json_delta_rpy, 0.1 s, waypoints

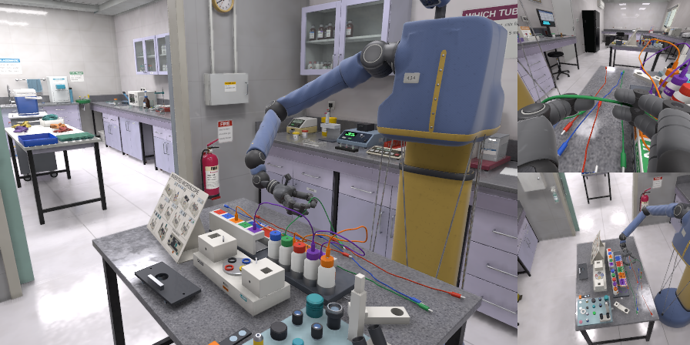R 545 -253 167, -8 96 -27, 100 7 -3, 28, tips 0 -26 158, 15 25 160, -15 25 160. Base. Camera 1669 499 690, -71 -65 -27, -68 74 -1

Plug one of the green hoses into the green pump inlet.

{"arm": {"position": {"x": -8.1, "y": 8.6, "z": -2.1}, "rotation": {"roll": -3.2, "pitch": -0.3, "yaw": 6.0}, "grip": 0.19, "thumb": {"thumb_x": 0.0, "thumb_y": 0.8, "thumb_z": -0.1}, "index": {"index_x": 0.0, "index_y": -0.9, "index_z": -0.1}, "middle": {"middle_x": 0.0, "middle_y": 0.5, "middle_z": -0.3}}, "base": {"forward": -0.1, "left": 0.0, "turn_left": 0.0}}
